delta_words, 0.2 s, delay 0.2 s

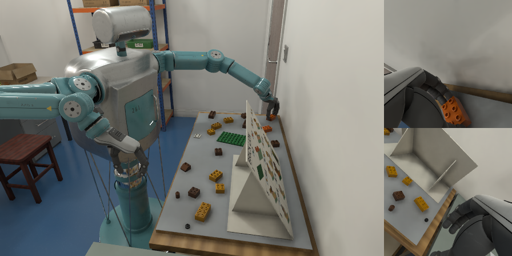R -189 434 579, 0 100 0, 98 0 -19, 43, tips 15 18 125, 21 76 125, 4 76 125. L 426 621 1296, 1 100 0, -73 0 -69, 46, tips 15 -16 124, 21 -77 125, 4 -77 125. Base. Camera 659, -2 47 88, 100 4 0

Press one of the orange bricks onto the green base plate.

Ri500500500m500500500 L left 3 up 22 near 4 cw 2 close 18t501482497i500511498m500505499 B500500500
